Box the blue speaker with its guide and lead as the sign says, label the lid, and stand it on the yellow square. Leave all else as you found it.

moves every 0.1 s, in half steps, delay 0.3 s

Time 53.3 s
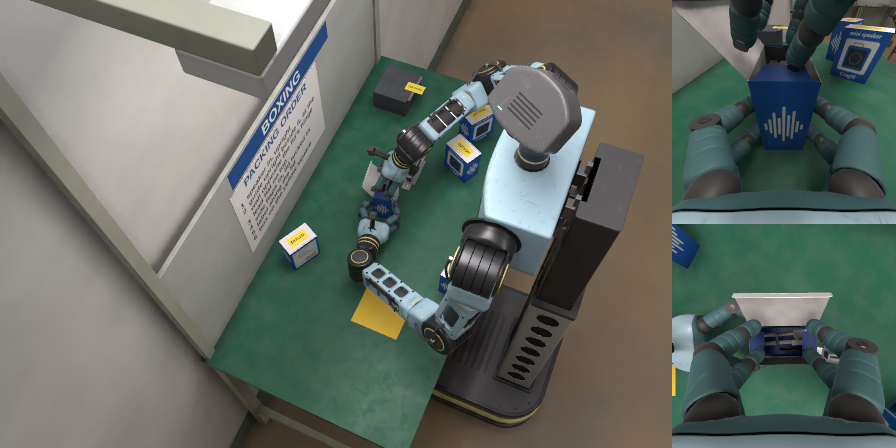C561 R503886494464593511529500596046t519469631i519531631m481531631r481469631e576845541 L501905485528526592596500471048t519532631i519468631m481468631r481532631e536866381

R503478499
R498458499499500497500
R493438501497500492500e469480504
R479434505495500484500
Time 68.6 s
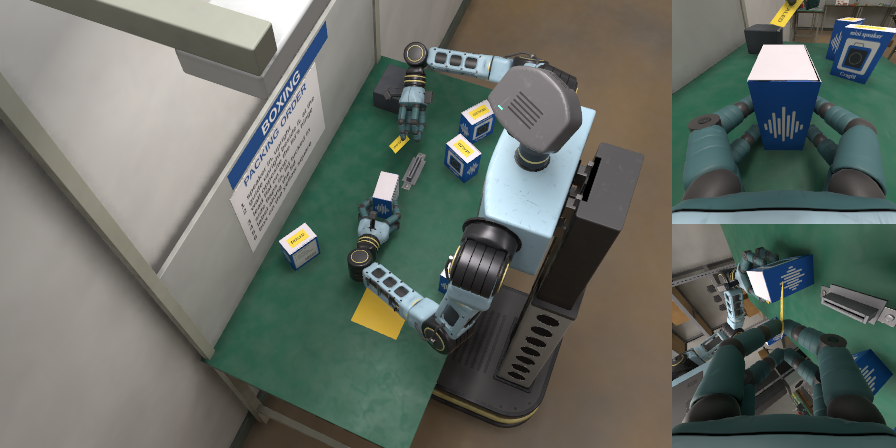C561 R521881525495551414534582546000t519492630i519504631m481505631r481494631e598845545 L501905485528526592596500471048t519532631i519468631m481468631r481532631e536866381

R451494404501444480500e351454444
R462500426503458486500e380460441
R479500455502474492500e426472456
hold
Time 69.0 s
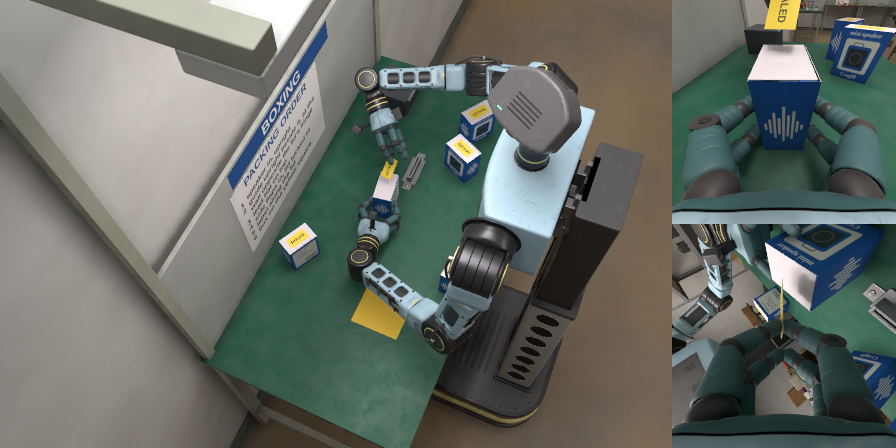C561 R511877505537547420524578557000t519492630i519504631m481505631r481494631e569841542 L501905485528526592596500471048t519532631i519468631m481468631r481532631e537866381

hold
hold
hold
R501500498
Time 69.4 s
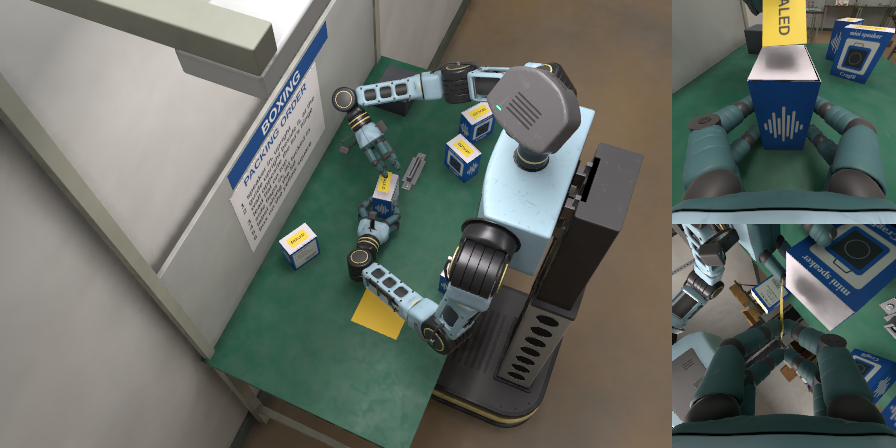C561 R507877498552545427519577561000t519492630i519504631m481505631r481494631e554836534 L501905485528526592596500471048t519532631i519468631m481468631r481532631e537866382

hold
R501506498504502500500
R504516497509504500500e500494509
R504522497519504499500e499490511
R503520499530502495500
R503516499539502491500
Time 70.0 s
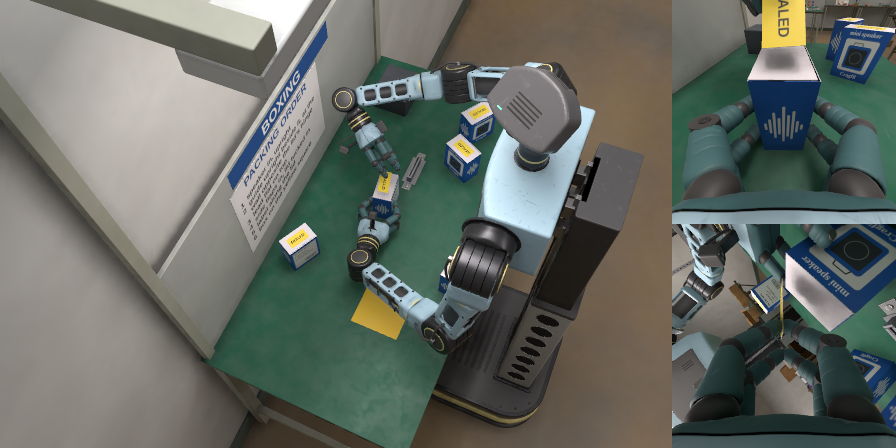C561 R507878498552546427519576562000t519492630i519504631m481505631r481494631e554836534 L501905485528526592596500471048t519532631i519468631m481468631r481532631e537866381

R501512498545500487500
R500508496548500487500e478474500
R498506495548500487500e473470495
R499504493548500487500
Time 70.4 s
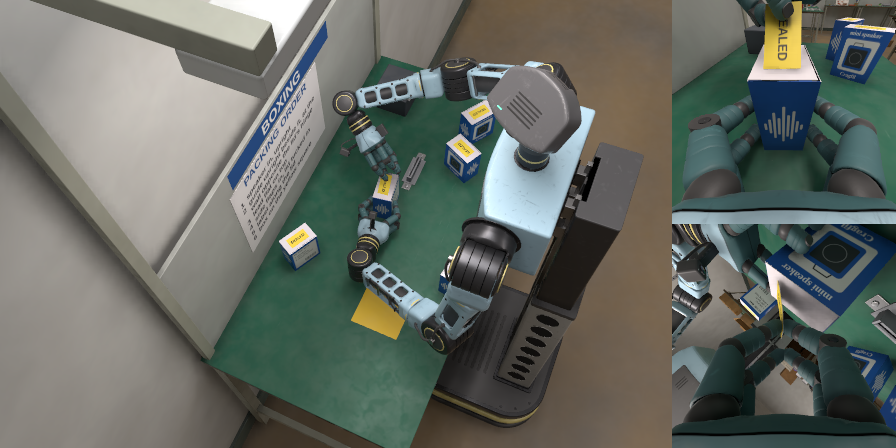C561 R507881498552554434522566572000t519492630i519504631m481505631r481494631e554834536 L501905485528526592596500471048t519532631i519468631m481468631r481532631e537866381

R499504493548500487500
R500504491548500487500e468474479
R501504489546500486500e466470475
R499504488546500486500e462466469
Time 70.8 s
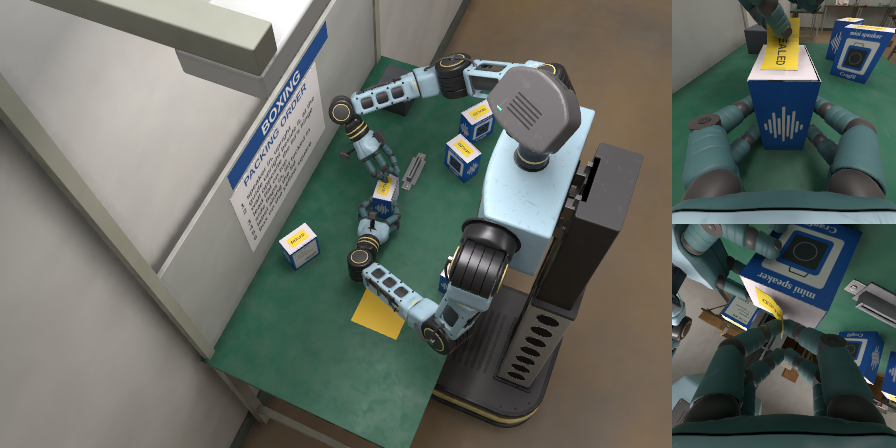C561 R507883498557566450527542587000t519492630i519504631m481505631r481494631e550830535 L501905485528526592596500471048t519532631i519468631m481468631r481532631e537866381

R498504490548500487500e461470462
R498502490547500488500e462472457
R500502491544500489500e462474455
R499500493534500491500e470480459
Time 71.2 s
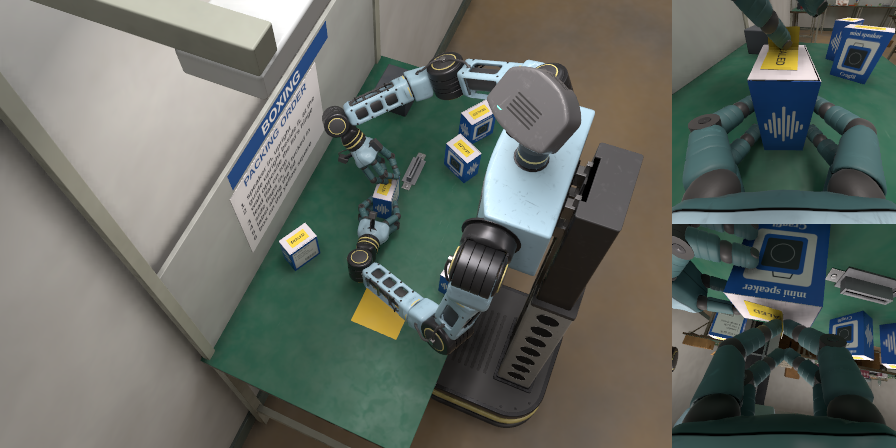C561 R507885496564572472530511595000t519492630i519504631m481505631r481494631e543824530 L501905485528526592596500471048t519532631i519468631m481468631r481532631e537866381

R502502496522500493500
hold
R504502502
hold
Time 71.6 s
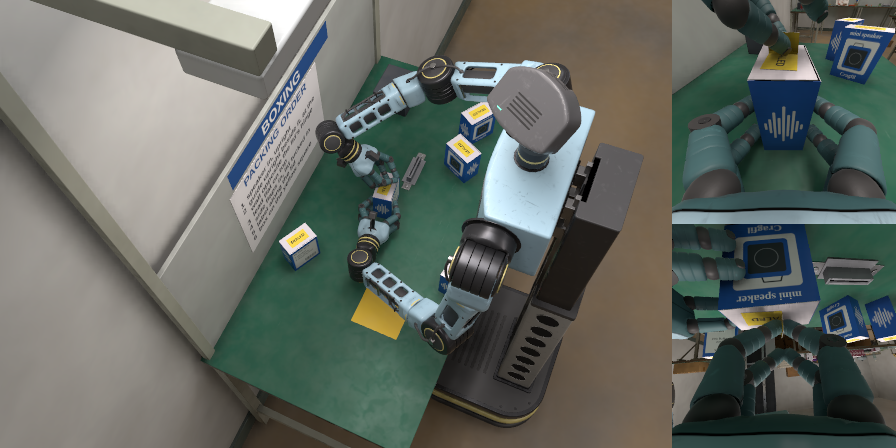C561 R507885495568572487530489595000t518492630i519504631m481505631r481494631e538821524 L501905485528526592596500471048t519532631i519468631m481468631r481532631e537866382

hold
R503502499t500506498i500490495m500490495r500510495
Rt500502499i500496498m500496498r500504498
R504502497t500499500i500501500m500501500r500499500
R504502497t500497500i500503500m500503500r500497500
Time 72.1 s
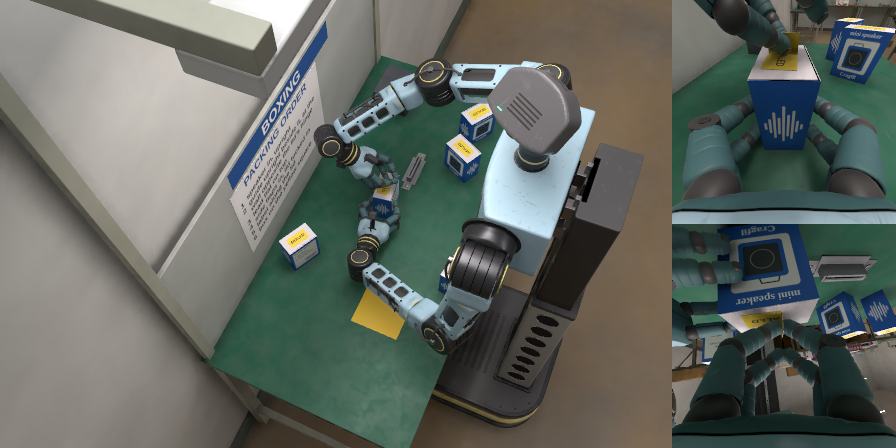C561 R506885495569571490529484594000t518492630i519504631m481505631r481494631e537820523 L501905485528526592596500471048t519532631i519468631m481468631r481532631e537866382

Rt500494500i500505500m500505500r500495500
Rt501482501i500519499m500515500r500486500
Rt501479501i500521499r500487500
R501498498t501478502i500520499r500490500
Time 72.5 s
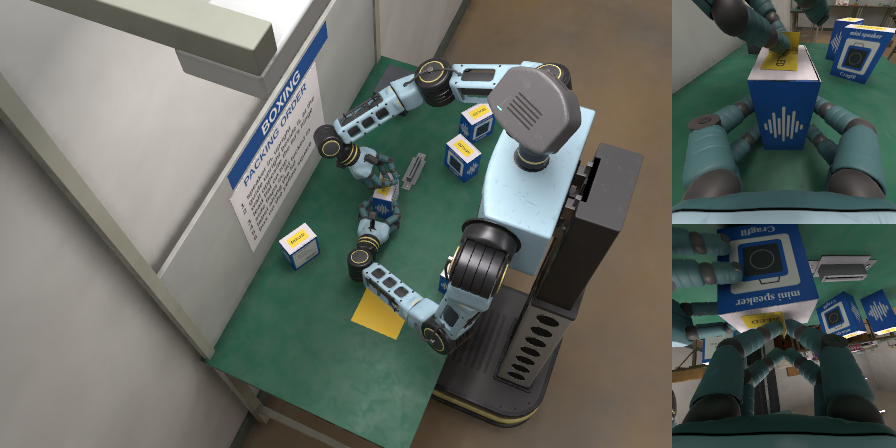C561 R506885495569571491529484594000t518491629i519507631m481509631r481491631e537821522 L501905485528526592596500471048t519532631i519468631m481468631r481532631e537866381

Rt501479503i500517499
Rt501485502i500514500
Rt501496502i500501501m500498500r500501500
Rt501505500i500487499m500492498r500507498
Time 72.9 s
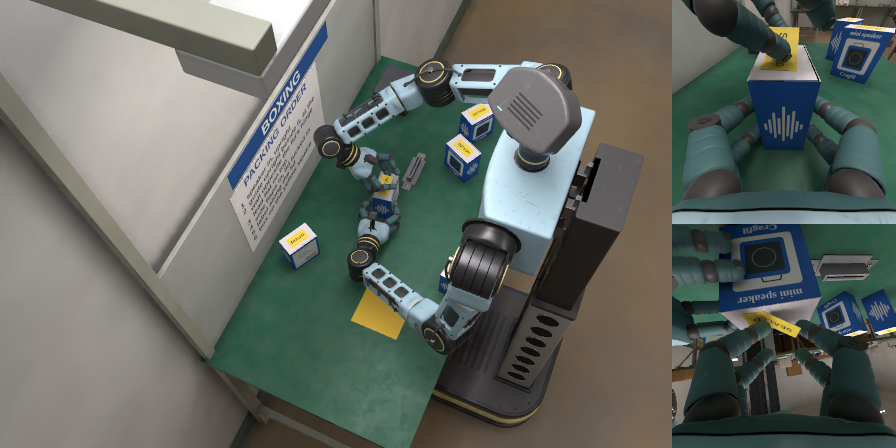C561 R506885494569571490529484594026t518478629i519520629m481521631r481479631e537820522 L501905485528526592596500471048t519532631i519468631m481468631r481532631e537866381

Rt501510499i500480497m500487496r500513496
Rt501510498i500482496m500487495r500513495
Rt501508499m500492497r500509497
Ri500498500m500500501r500501500
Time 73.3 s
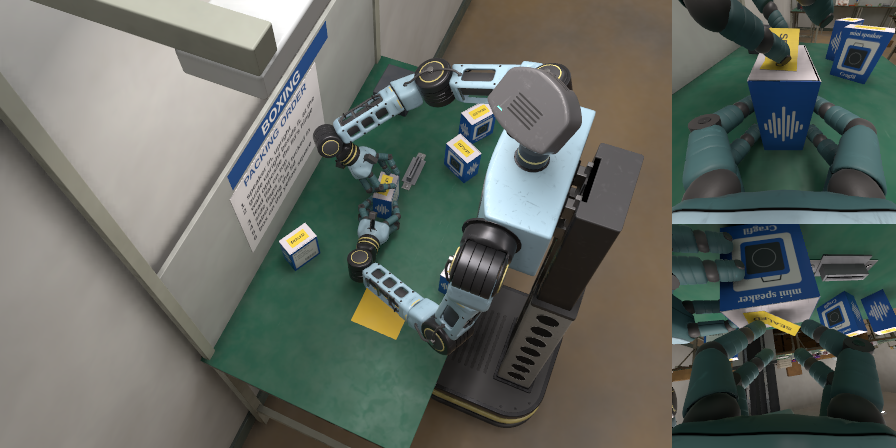C561 R506884494569572490529485594031t518475630i519522630m481518630r481482630e537820522 L501905485528526592596500471048t519532631i519468631m481468631r481532631e536866381

R505502503t500500501i500503502r500498502
R507502508t500499501i500506503m500504503r500496503
R510502512t500498501i500506502m500504502r500496502
R512502515t500498501i500505502m500504502r500496502
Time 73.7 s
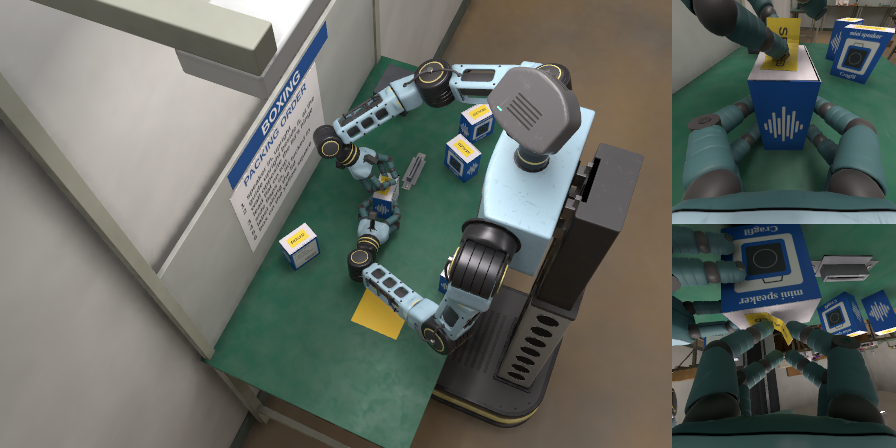C561 R506885494569572490529484594013t518482629i519511628m481510628r481490628e537820522 L501905485528526592596500471048t519532631i519468631m481468631r481532631e537866381

R513504518i500504501m500504501r500496501
R514506521t501500501
R515506524i500506501m500508501r500491501
R516508524
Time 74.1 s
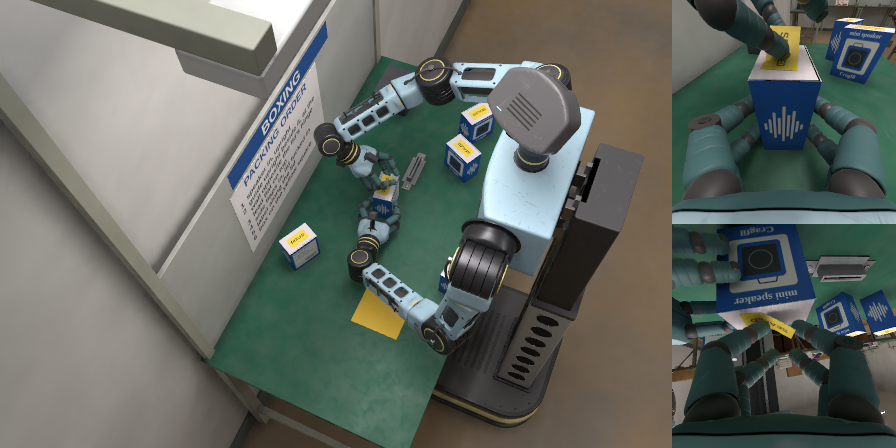C561 R506884496569572490529485594023t518477630i519516630m481514630r481487630e538820524 L501905485528526592596500471048t519532631i519468631m481468631r481532631e537866381

R516508522t501507500
Rt501510499m500503500
R513510514t502513498r500499500
Rt502508498
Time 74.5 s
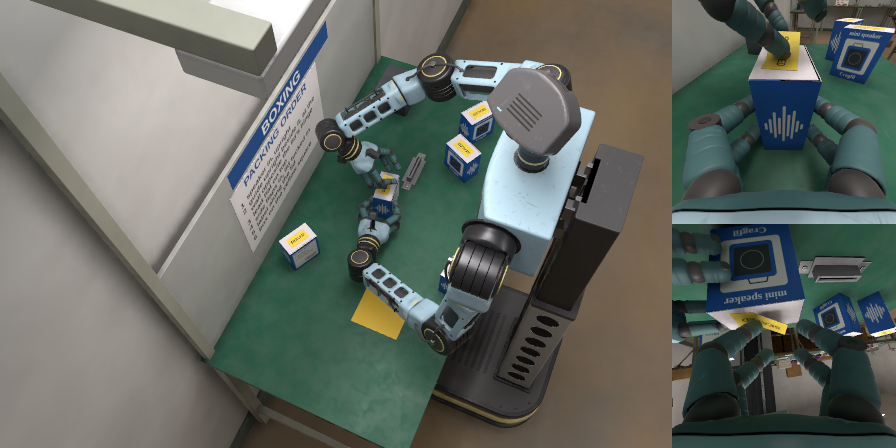C561 R507884498568572489530486595037t518468632i519522631m481521631r481478631e539820527 L501904485528526592596500471048t519532631i519468631m481468631r481532631e537866382

Rt502505499
R502500501500500500500
R502500501
Rt501503500
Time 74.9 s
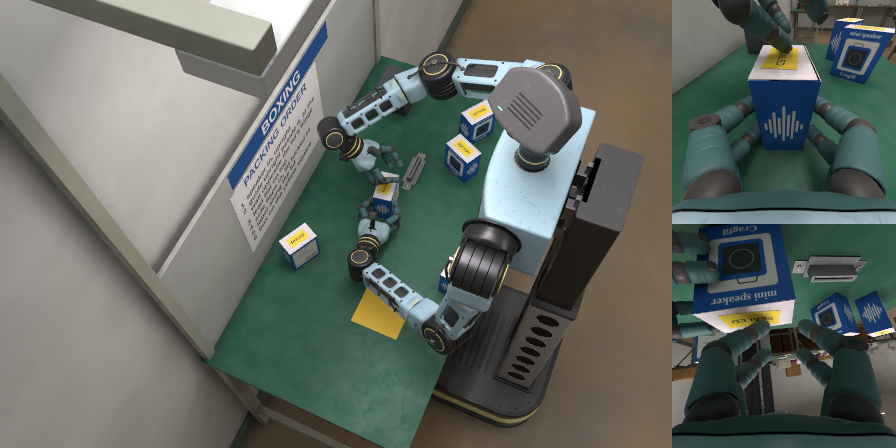C561 R508884500569572490529485594028t518479630i519522631m481522631r481477631e540820527 L501904485528526592596500471048t519532631i519468631m481468631r481532631e536866382

hold
Rt501500500
hold
R506502505t500498501
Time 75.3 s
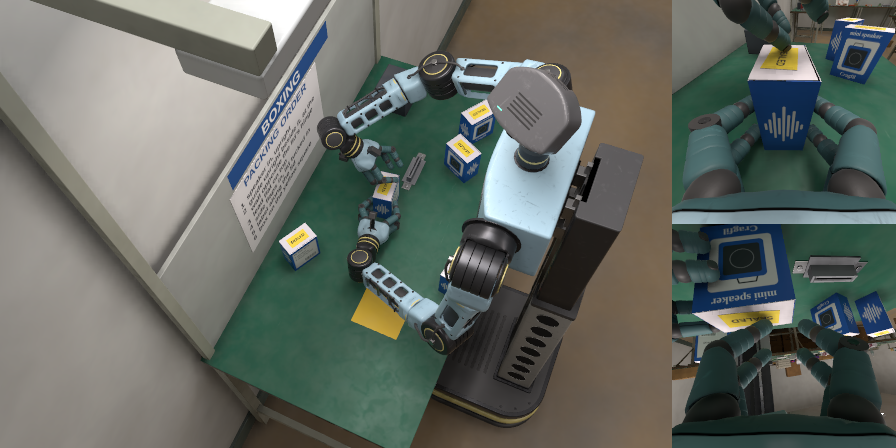C561 R508884500569572489529486595025t519481630i519522631m481523631r481477631e540820528 L501905485528526592596500471048t519532631i519468631m481468631r481532631e536866381

R510506512503500499500t500497501
R512508515t500497501e499492506
R510508515t500497501e498490504
R510508512
R508506506t501497501
R505498503
